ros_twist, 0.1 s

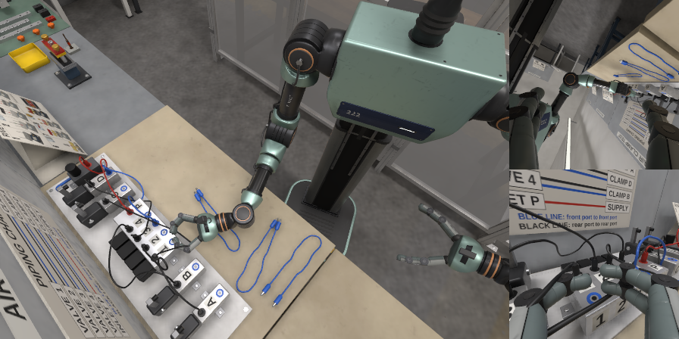R 550 -463 924, 62 -78 -11, -78 -62 7, 10, tips 0 -12 129, 12 15 131, -12 16 131. L 305 180 1058, -23 -91 -35, 92 -10 -37, 126, tips 0 75 145, 12 -74 147, -12 -74 147. Base. Camera 693 -141 1780, -48 -18 -86, -39 92 2

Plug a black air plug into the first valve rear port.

right_twist: {linear: {x: 0.004, y: -0.001, z: 0.000}, angular: {x: -0.02, y: 0.01, z: -0.06}}
right_gripper: {position: 0.011}
right_thumb: {thumb_x: 0.000, thumb_y: 0.015, thumb_z: -0.001}
right_index: {index_x: 0.000, index_y: 0.000, index_z: 0.000}
right_middle: {middle_x: 0.000, middle_y: 0.000, middle_z: 0.000}
left_twist: {linear: {x: 0.000, y: 0.000, z: 0.000}, angular: {x: 0.00, y: 0.00, z: 0.00}}
left_gripper: {position: 0.126}
left_thumb: {thumb_x: 0.000, thumb_y: 0.000, thumb_z: 0.000}
left_index: {index_x: 0.000, index_y: 0.000, index_z: 0.000}
left_middle: {middle_x: 0.000, middle_y: 0.000, middle_z: 0.000}
cmd_vel: {linear: {x: 0.000, y: 0.000}, angular: {z: 0.00}}
